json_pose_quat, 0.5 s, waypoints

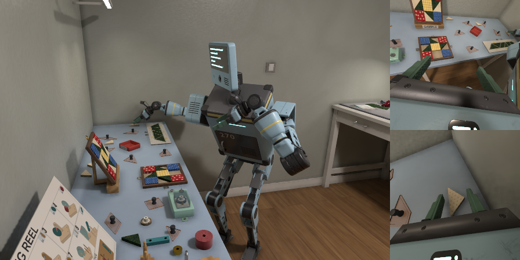R 46 -860 33, 50 -64 -58, -80 -61 -1, 53. L 391 18 249, 27 -80 -54, -94 -34 3, 110. Base. Camera 1535 602 637, -81 -50 -31, -53 85 0
{"right": {"position": [0.046, -0.860, 0.033], "rotation": [0.200, 0.796, -0.396, 0.411], "gripper": 0.053}, "left": {"position": [0.391, 0.018, 0.249], "rotation": [0.285, 0.723, -0.498, 0.385], "gripper": 0.110}, "base": [0.000, 0.000, 0.000]}

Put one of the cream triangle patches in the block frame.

{"right": {"position": [0.047, -0.862, 0.021], "rotation": [0.201, 0.796, -0.397, 0.411]}}
